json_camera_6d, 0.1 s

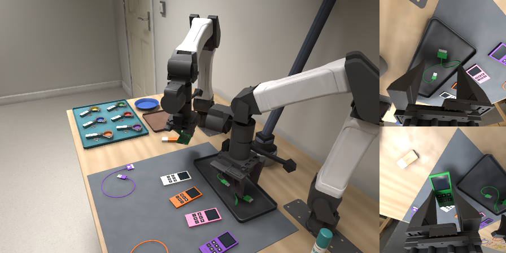R -11 21 891, 0 86 52, 96 14 -23, 39. L 163 167 725, -3 86 51, -68 36 -64, 74. Camera 561, 2 -86 -51
{"right": {"position": [-0.011, 0.021, 0.891], "rotation": [0.272, -0.498, 0.823, 0.962, 0.144, -0.231], "gripper": 0.039}, "left": {"position": [0.163, 0.167, 0.725], "rotation": [0.736, 0.363, -0.572, -0.677, 0.362, -0.641], "gripper": 0.074}}

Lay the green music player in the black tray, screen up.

{"right": {"position": [-0.002, 0.027, 0.888], "rotation": [0.341, -0.487, 0.804, 0.940, 0.180, -0.290], "gripper": 0.029}, "left": {"position": [0.156, 0.155, 0.703], "rotation": [0.783, 0.337, -0.522, -0.621, 0.387, -0.682], "gripper": 0.075}}
